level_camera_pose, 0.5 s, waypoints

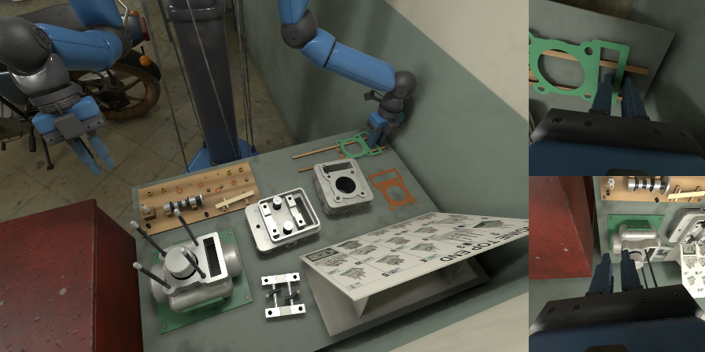R -321 438 310, 22 91 -36, 85 0 52, 17. L 383 705 601, 1 100 -5, 94 1 33, 19. Base. Camera 714, 0 84 54, 100 -1 0
R420609328522591464585500552017 L596676400501600495594501533019 B500500500

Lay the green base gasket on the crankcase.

L596676400501600495594501533000
